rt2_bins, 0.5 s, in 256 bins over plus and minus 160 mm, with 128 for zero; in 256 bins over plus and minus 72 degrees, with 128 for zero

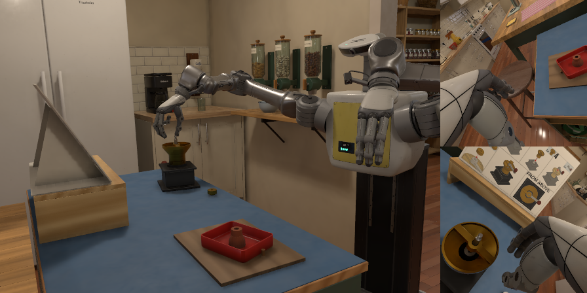R 571 -513 183, 0 -1 -100, 98 -22 0, 34, tips 14 25 134, 25 76 136, 7 76 136, -11 44 71. L 559 272 212, 0 0 -100, -94 -35 0, 104, tips 9 10 133, 25 -112 135, 6 -113 135, -11 -113 131. Base. Camera 1326 688 390, -63 -76 -18, -77 64 -4

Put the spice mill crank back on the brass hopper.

0 112 75 56 128 128 142 169 128 128 128 128 128 128 128 128 128 128 128 128 128 128 128 128 128 128 0 128 128 128 128 128 128 128 128 128 128 128 128 128 128 128
